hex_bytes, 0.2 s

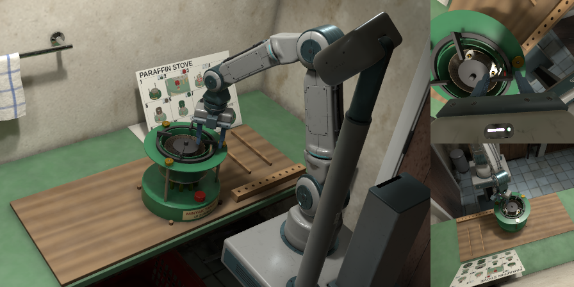R 101 1000 1409, 0 100 0, 99 0 -14, 58. Base. Camera 1253, 7 58 81, 99 -12 0

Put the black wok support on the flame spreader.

8007FC74D80080080079B800800800
